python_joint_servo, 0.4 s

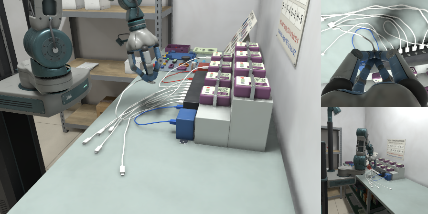R joints 37 -91 -1 129 22 44 9, 446 86 949, 27 -8 -96, 85 48 20, 5, tips 0 -14 158, 14 0 159, 0 10 158, -11 0 158. Torso joints 571. Base. Camera 743 -795 1276, -26 86 -44, 96 28 -1
arm.servo_j([0.643, -1.586, -0.020, 2.254, 0.377, 0.775, 0.163])
arm.gripper.move(0.005)
arm.move_thumb(0.000, -0.014, 0.158)
arm.move_index(0.014, 0.000, 0.159)
arm.move_middle(0.000, 0.010, 0.158)
arm.move_ring(-0.011, 0.000, 0.158)
torso.move(0.571)
base.move(0.000, 0.000, 0.000)

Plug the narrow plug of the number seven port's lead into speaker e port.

arm.servo_j([0.524, -1.455, 0.088, 2.036, 0.299, 0.873, -0.018])
arm.gripper.move(0.000)
arm.move_thumb(0.000, -0.008, 0.156)
arm.move_index(0.006, 0.000, 0.155)
arm.move_middle(0.000, 0.004, 0.154)
arm.move_ring(-0.005, 0.000, 0.155)
